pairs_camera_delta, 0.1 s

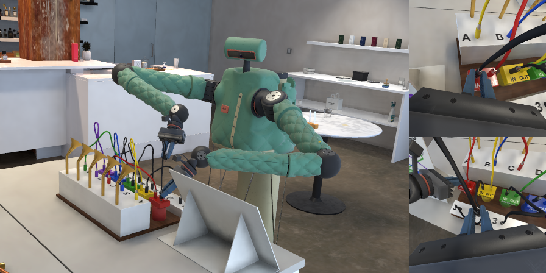R -166 81 1898, -25 87 -43, -95 -13 28, 13. L -162 224 1743, -72 68 -11, -38 -25 89, 12. Base. Camera 780, 6 -97 -25

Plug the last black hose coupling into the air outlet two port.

R: position x=+0 y=+0 z=+0 rotation rx=-0.1 ry=+0.0 rz=+0.0 grip=-12 | L: position x=+0 y=+5 z=+1 grip=-12 | base forward=+0 left=+0 turn_left=+0.0
